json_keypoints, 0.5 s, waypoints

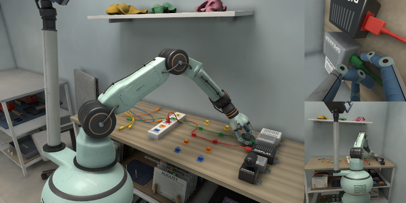R 543 -429 34, 12 -66 -74, 18 75 -63, 32, tips 0 29 103, 19 10 146, -18 11 147. Base. Camera -478 -604 622, 73 57 -37, 60 -80 -3
{"arm": {"points": [528.4, -350.7, 123.6, 538.4, -448.8, 50.7, 547.7, -410.1, 18.0], "thumb": [0.0, 28.7, 102.7], "index": [18.7, 10.4, 146.5], "middle": [-18.1, 11.2, 146.6]}, "base": [0.0, 0.0, 0.000]}

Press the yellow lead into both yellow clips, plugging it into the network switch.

{"arm": {"points": [510.6, -316.0, 189.9, 535.4, -411.3, 116.8, 534.9, -372.6, 83.8], "thumb": [0.0, 28.6, 102.9], "index": [19.1, 10.0, 146.1], "middle": [-17.6, 9.5, 146.7]}, "base": [0.1, -0.3, 0.000]}
